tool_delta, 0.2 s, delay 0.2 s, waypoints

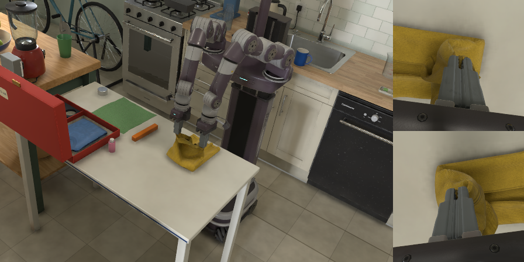R 48 1121 1565, -5 100 -6, 59 7 80, 3. L 167 1122 1482, -5 99 -10, -59 -11 -80, 4. Base. Camera 2048, 7 58 81, 99 -12 0

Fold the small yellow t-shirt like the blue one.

R499467475500500500497 L501534475500500500496 B500500500
